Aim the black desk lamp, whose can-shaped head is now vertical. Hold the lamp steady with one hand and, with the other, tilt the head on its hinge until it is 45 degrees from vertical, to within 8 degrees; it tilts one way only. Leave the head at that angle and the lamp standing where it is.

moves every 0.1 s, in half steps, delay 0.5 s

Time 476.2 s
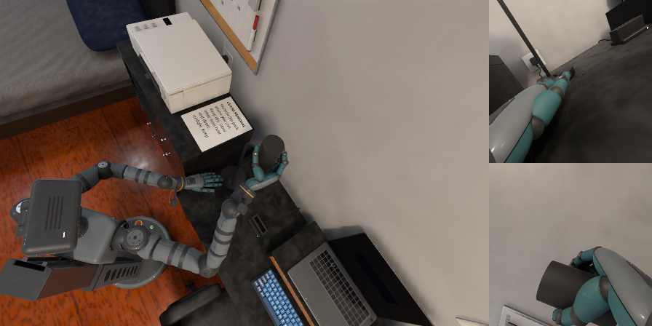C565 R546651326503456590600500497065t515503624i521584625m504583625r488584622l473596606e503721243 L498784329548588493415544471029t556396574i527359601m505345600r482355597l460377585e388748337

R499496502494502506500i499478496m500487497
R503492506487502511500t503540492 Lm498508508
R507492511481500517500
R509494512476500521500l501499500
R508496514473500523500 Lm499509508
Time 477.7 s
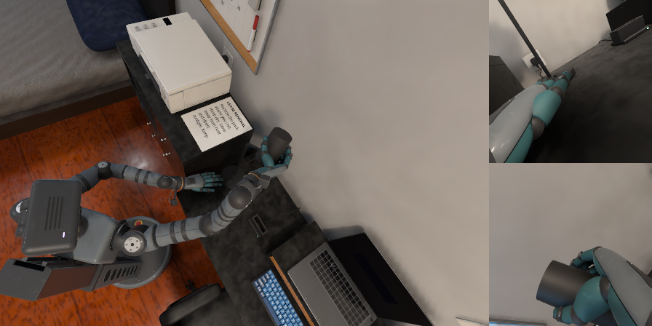C565 R552651333509501600595529491060t515506625i521581625m504581625r488579621l473591609e504709277 L498784329548587494415545471029t556396574i527359600m504347601r482355597l460377585e388748337

Rl499499500
L497506498
hold
Rt501532496i499485498m500492499r500496500
Rt500511500i500495500m500497500r500499500
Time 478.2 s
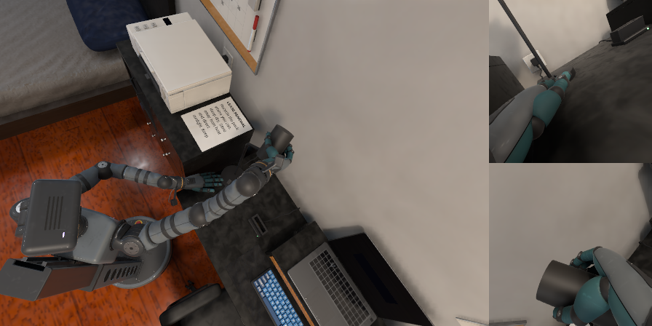C565 R554653337508522597590540483060t516506624i521582625m504581625r487579621l474594607e495691282 L498783329549587494415545471029t556396574i527359600m504347602r482355597l460377585e388749337

Rt500499500i500501500m500501500r500501500l500501500
Ri500502500m500502500r500502500l500502499
Rt500500499i500503500m500503500r500503500l500504499
Rt500499500i500503500m500503500r500503500l499504498
Rt500496500i500506500m500506500r500507500l499505498
Rt499493500i500511500m500511500r500509500l499506497
Rt499490500i500514500m500515500r500515500l499508496 Lm499508508
R497500498502500501500t499493500r500512500l498507496
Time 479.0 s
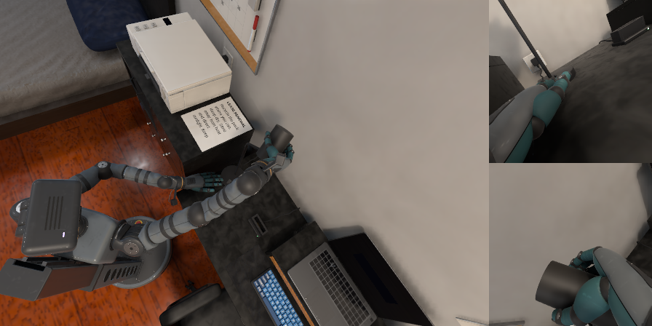C565 R554653337508523597590540483065t516503624i521583625m504582625r488580622l474594607e494690282 L498783329549587494415545471028t556396574i527359600m504347602r482355597l460377585e388749337

Rt500497500r500509500l498507496
hold
R499500495t500501500l499501499 L496504495
R494500478505504499500l500499501 L494490494
R490498457510506499500l500497502 L491474492498500503500
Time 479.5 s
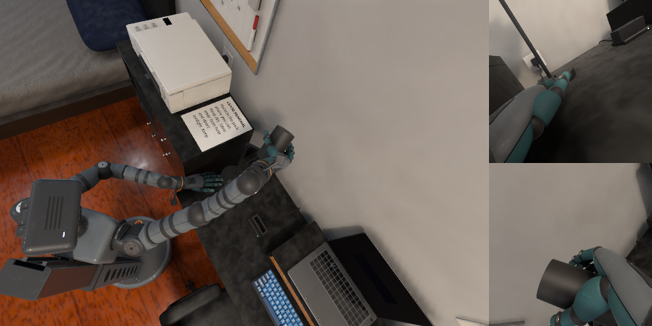C565 R554653337508523597590541483089t515494624i522598625m504597626r488595622l473604603e493689282 L498783329549587494415545471029t556396574i527359600m504347602r482355597l460377585e388749337

R485496434515506497500l500498501 L482456483
R479494416519508495500 L473444475m500501501
R479496409519508495500l500498501 L466442471m501494494
R479496412519508495500l500497502 L462448469m501493493
R483496425518508497500l501496502 L468458472e491482511
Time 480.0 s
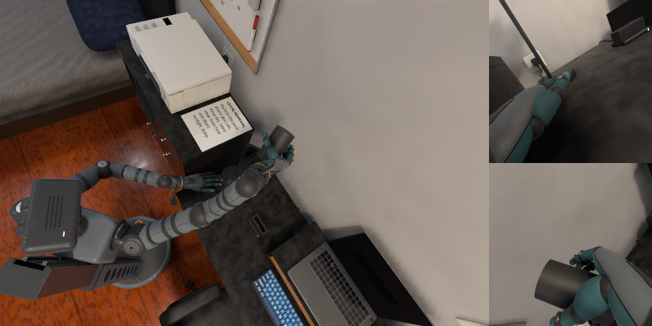C565 R553653334510520597589541482092t515493624i522600625m504600625r488600622l472606601e495692282 L498782329548588493415544471027t556396574i527359600m504350606r482355597l460377585e388748337

R486498444513504498500 L475470479m500497497e494474510
R492498470507502500500l500499501 L485484487e499478506
R496498491
Li500500499
hold
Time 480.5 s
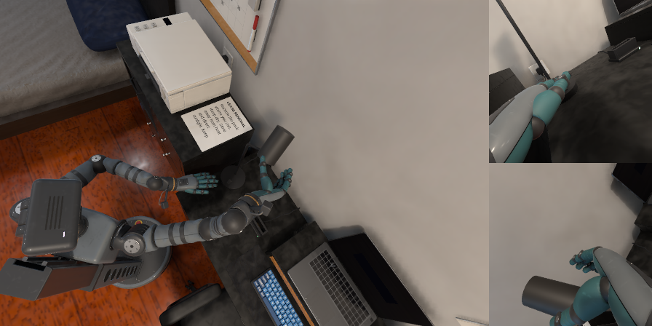C565 R550652313518504598589541482092t515493624i522600625m504600625r488600622l472603603e503705272 L491769322547588493415543471027t556396574i527359600m504349605r482355597l460377585e384743342

R497502498498500499500t500503500i499497500m500497500r500498500
R494518506493496496500t500509500i499491500m500492500r500492500l500496502 Li500496495
R492538514487494495500t500512500i500488500m500488500r500489500l500493503
R490558522482492492500t500512500i500488500m500488500r500489500l500492503
R487574527478488490500t500512500i500488500m500488500r500489500l500493503
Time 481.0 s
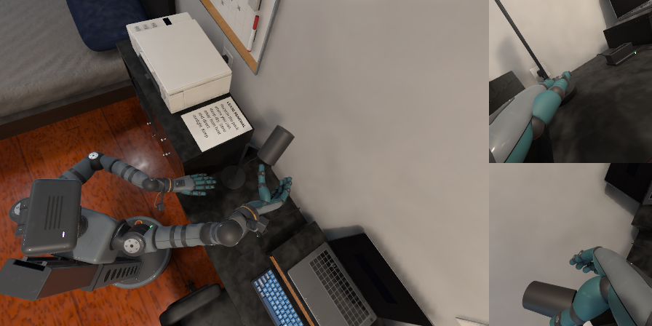C565 R549651306520497598589542483092t515493624i522600625m504600625r488600622l472601604e505708269 L488765320547588493415543471028t556396574i526360601m504346602r482355597l460377585e382740343

R486584529474488489500t500512500i500488500m500488500r500488500l500491502
R484588528472488488500t500511500i500488500m500488500r500488500l500487501e487528395
R482590531472486488500t500509500i500495500m500495500r500495500l500487500e478516402
R482592531474486489500t500502500i500496500m500495500r500495500l500491500
R484594532473486491500t500502500
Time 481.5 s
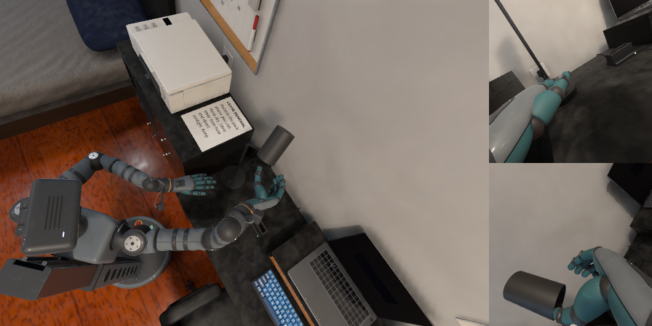C565 R547662310515508599592535483065t515507624i521586625m504587625r488588622l472593608e506715264 L488765320547588493415543471029t556396574i526360601m504346602r482355597l460377585e382740343

R484594532473488491500t500502500i500497500m500498500
R485592533474488489500t501510498i500494499m500497499
R485590533475488490500t500502500i500499500m500499500
R484590535475488490500t500498500i500502500m500501500
R483590537477490489500
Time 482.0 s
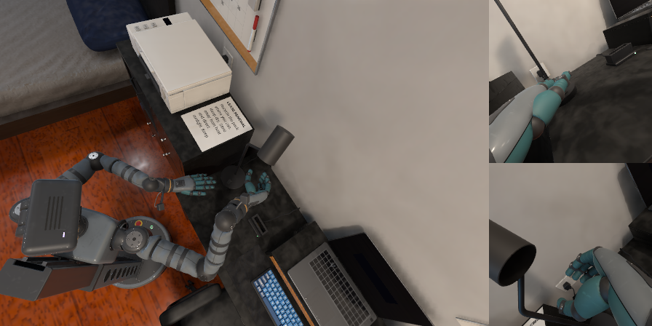C565 R543689319506531595597520487039t515520624i521573625m504574625r488575622l472576609e502722240 L488765319547588493415543471029t556396574i526359601m504346602r482355597l460377585e382740343

R485590538478490490500m500501500
R485588538479490492500
R486578536483492493500
R487566534487494495500
R491552527490496497500
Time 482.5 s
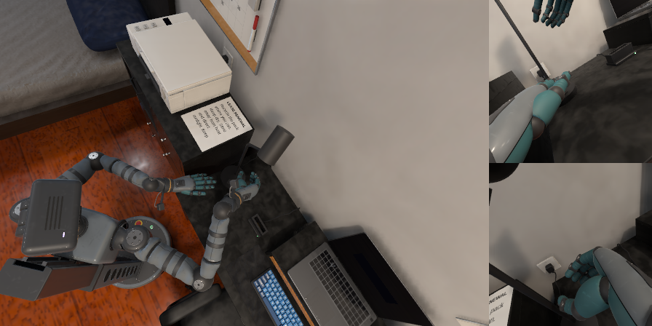C565 R539716329500553585600508495034t515523624i521571625m504572625r488573622l473575609e499722232 L488765320547588493415543471029t556396574i526359601m504346602r482355597l460377585e382740343

R493538519493498496500
R495518509
hold
hold
hold
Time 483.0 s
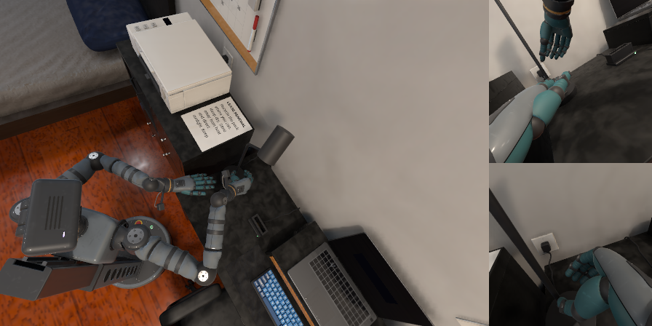C565 R536738339498566575600501502037t515521624i521572625m504573625r488573622l473575609e501721236 L488765320547588493415543471029t556396574i526359601m504346602r482355597l460377585e382740343

hold
R498496499
hold
hold
R498498499
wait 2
R497506512t500505500i500495500m500495500r500494500l500496500
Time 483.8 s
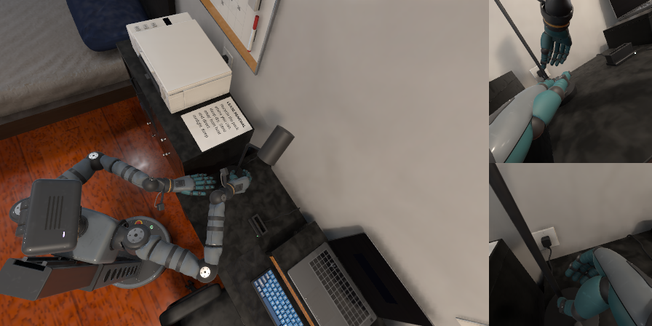C565 R535742341499568573600500502037t515521624i521572625m504573625r488573622l473575609e502721239 L488765320547588493415543471029t556396574i526359601m504346602r482355597l460377585e382740343

R498514527
R498518531i500495500m500495500r500494500l500495500
R496516530500500500500t500504500i500495500m500495500r500494500l500495500
R497512521i500495500m500495500r500494500l500495500
R497508512t500504500i500495500m500495500r500494500l500495500
R497502505t500504500i500495500m500495500r500494500l500495500
Rt500504500i500495500m500495500r500494500l500494500
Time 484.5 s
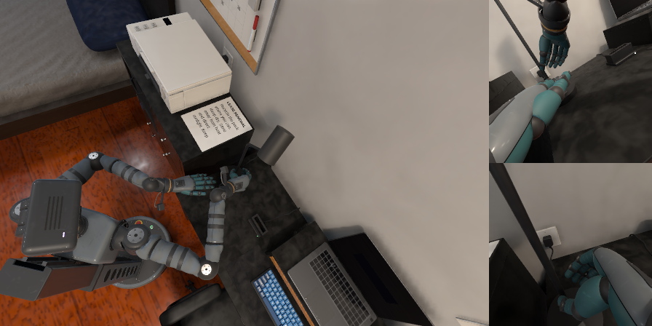C565 R536744344498568573600500502030t515524624i521569625m504569625r488569622l473572609e503722242 L488765320547588493415543471029t556396574i526359600m504346602r482355597l460377585e382740343

Rt500504500i500495500m500495500r500494500l500494500
Rt500504500i500495500m500495500r500494500l500494500
Rt500504500i500495500m500499500r500495500l500494500
Rt500504500i500494500l500494500
Rt500504500i500495500
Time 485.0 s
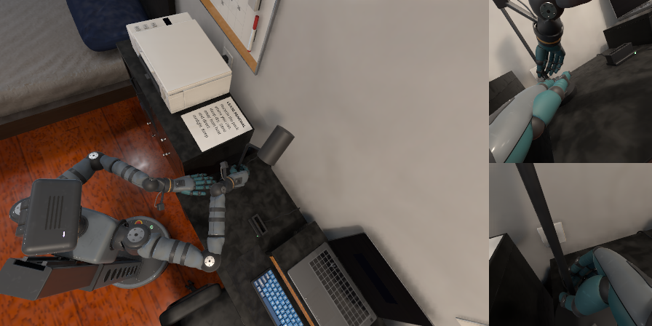C565 R535747350498568573600500502017t515530624i521561625m504561625r488560622l473564609e505723247 L488765320547588493415543471029t556396574i526359600m504346602r482355597l460377585e382740343

Rt500505500
Rt500504499i500497499m500497499r500498500l500497500
Rt500510496i499492496m500496498
Rt501516493i499489495m500494497
Rt501517493r501496498
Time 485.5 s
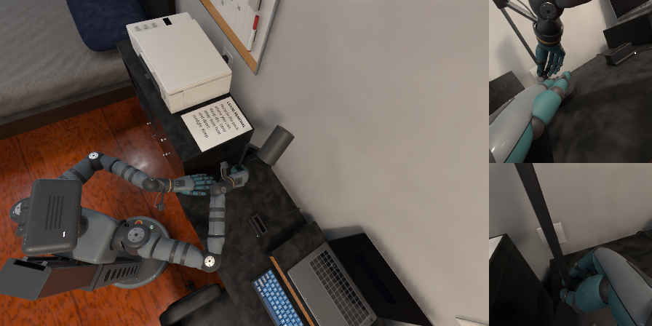C565 R535747350498568573600500502006t515535624i521554626m504558626r488552622l472555610e505723247 L488765320547588493415543471029t556396574i526359600m504346602r482355597l460377585e382740343

Rt501517493m500494498r501495497
Rt501517493r501494497
R499496497
R508496493500504500500
R522498490500508500500
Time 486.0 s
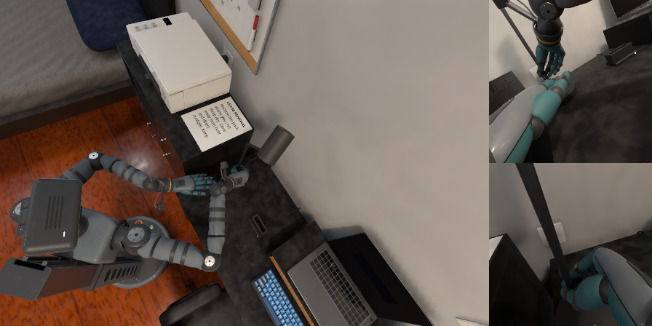C565 R535747350498568573600500502001t516538624i521550625m504557625r487551623l473551610e505723247 L488765320547588493415543471029t556396574i526359600m504346602r482355597l460377585e382740343

R538498487502512501500
R550496485502516501500
R558496487500516500500
R556496491500516500500
R548496493502516501500t499519493i499495498r501497499
R537496496503512499500
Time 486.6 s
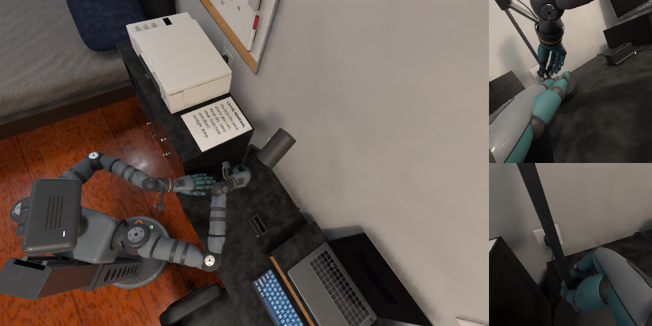C565 R539747349501568573600500499000t516538624i521549624m504556625r487550622l473551610e505723247 L488765320547588493415543471029t556396574i526359600m504346602r482355597l460377585e382740343

R521498496i499493497m500497498
R506498497500502500500r501495498
hold
Rm501497499
R502498497502498501500t500521491i500492496r501494497
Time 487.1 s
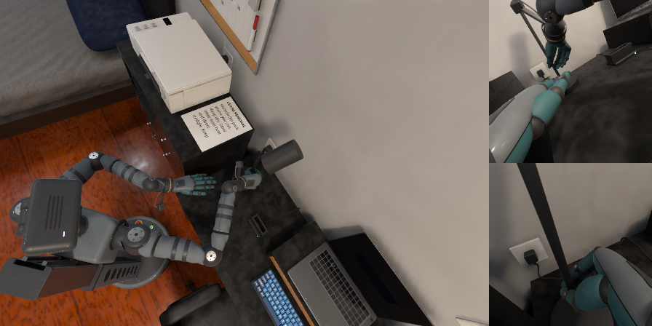C565 R554747347512568572599500484000t517537624i521548624m504555625r487550622l473551610e506725251 L488765320547588493415543471029t556396574i526359600m504346602r482355597l460377585e382740343

R515498497502490501500t500523490i500491495m501496498
R532498497500482500500t500524490i499490496
R545500498500474500500m500496499
R549498503502468501500m500497499
R553498508502466501500i500490495
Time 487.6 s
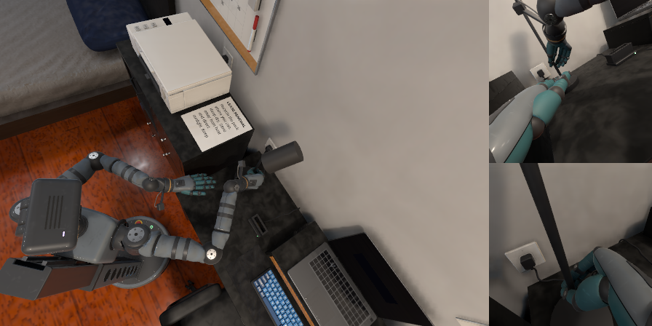C565 R556747347513569572598500482000t516538624i520548624m504555624r488550622l473551610e506725253 L488765320547588493415543471029t556396574i526359600m504346602r482355597l460377585e382740343

R550498513502468501500
R539496516503474499500e505504568
R526496515503480499500
R512498507503488499500l500499500
L497498498
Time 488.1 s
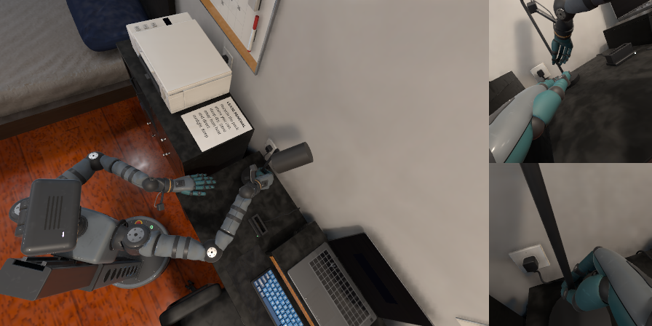C565 R566747348496569572600500505000t515538624i519547624m505554624r487550622l473551610e506725255 L488765319547588493415543471029t556396574i526359600m504346602r482355597l460377585e382740343

hold
Li500500499
Rt500518493i498493497m500498500r501495498
Rt500506498i499498499m500499500r500498499 Li500500499
R496498500t500499500i501500500m500501500r500501500l500501500 Li501496495
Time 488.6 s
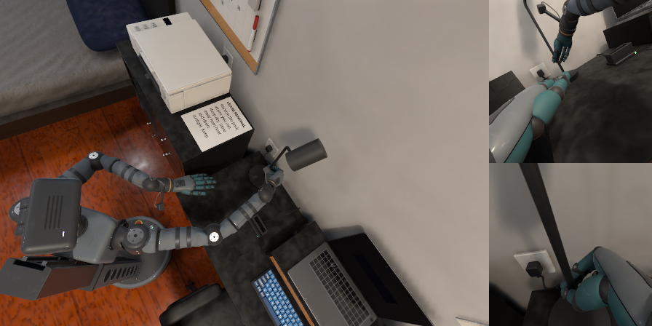C565 R574747351483568571597500524000t516538624i522546624m505554624r487550622l473550610e507727269 L488765320547588493415543471029t556396574i526359600m504346602r482355597l460377585e382740343

Rt500499500i501501500r500502500l500502500
Rt500499500i501502500m500503500r500503500l500503500
R494498499500500500500t500499500i500503500m500503500r500503500l500503500
Rt500495500i500508500m500506500r500508501l499507500
Rt499489500i500515501m500511500r499519501l500517500
Rt499485500i500517501m500514501r501519500l500519500
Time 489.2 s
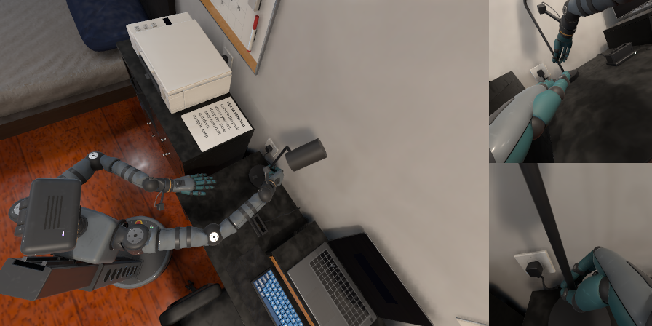C565 R575747351483568571597500523000t516537624i522548624m505554625r487550621l473550610e507727269 L488765320547588493415543471028t556396574i526361603m504346602r482355597l460377585e382739343

Rt500482500i499521501m500515501r501518499l500517500
Rt500482500i499522501m500516501r501516499l499519500
Rt500484500i499520500m499517500r500515500l500518499
Rt500491500
Rr500505500
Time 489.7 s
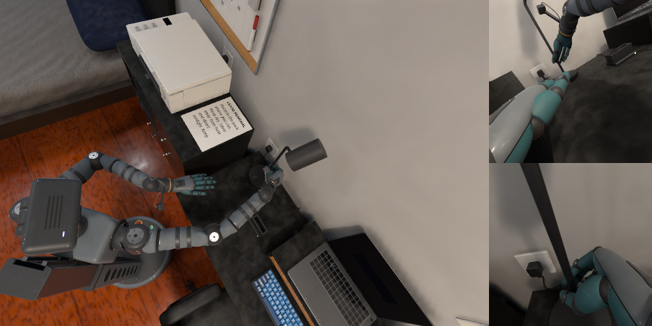C565 R574747352483568571597500524009t516533624i522553624m505559624r487557622l472556610e507727269 L488765320547588493415543471029t556396574i527360601m504346602r482355597l460377585e382739343

Rm500502500
hold
R497496494
R499492478500502500500
R500488461500506500500
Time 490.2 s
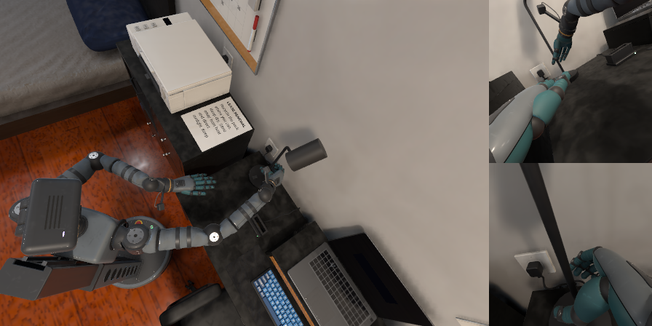C565 R574747351483568571597500524066t515506624i521587625m504586625r487587622l472589609e507727269 L488765320547588493415543471029t556396574i527359601m504346602r482355597l460377585e382740343

R499478435500510500500
R494468415500514500500
R485460410500514500500e486486416
R476460414500514500500e483488421
R476464430500512500500e482496436
R477470448500508500500e484498456
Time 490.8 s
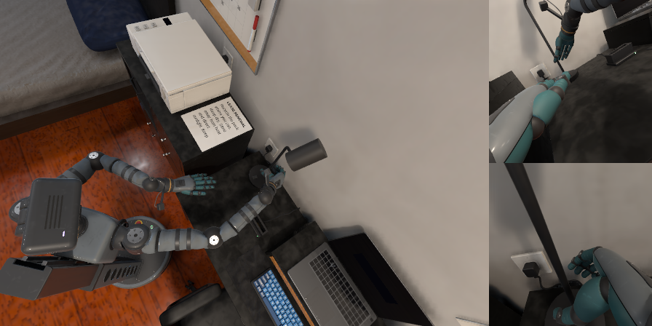C565 R575746347484568572598500521068t515505624i521588625m504588625r488589622l473590609e507726265 L488765320547588493415543471029t556396574i527359601m504346602r482355597l460377585e382740343

R486484473e494496483
R493494492
hold
hold
hold
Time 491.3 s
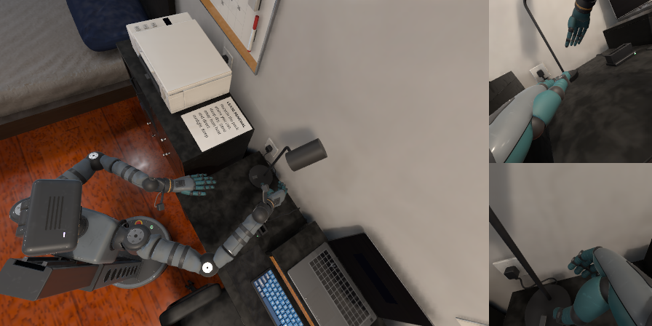C565 R572736324495568573600499508068t515505624i521588625m504588625r488589622l473590609e503723242 L488765319547588493415543471029t556396574i527359601m504346602r482355597l460377585e382740343

hold
hold
hold
hold
hold
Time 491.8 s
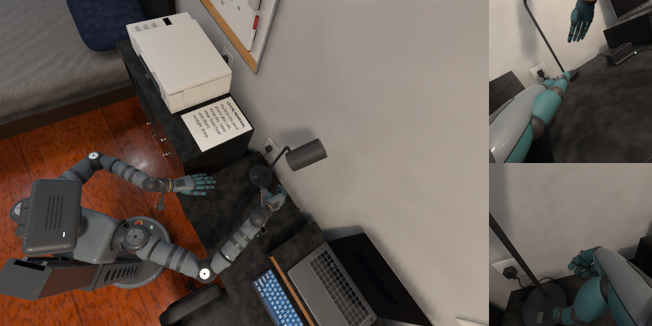C565 R571735321495568573600500506068t515505624i521588625m504588625r488589622l473590609e502722239 L488765320547588493415543471029t556396574i527359601m504346602r482355597l460377585e382740343

hold
hold
hold
hold
hold
